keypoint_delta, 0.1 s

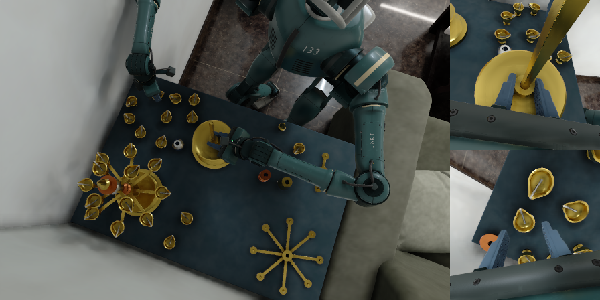R -258 1048 429, 0 100 1, 40 1 -92, 54. L -40 1001 239, -68 64 36, 47 1 88, 29. Base. Camera 1120, 0 98 20, 100 0 0

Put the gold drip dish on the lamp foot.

R500500500 L501532500486500474514500526 B500500500
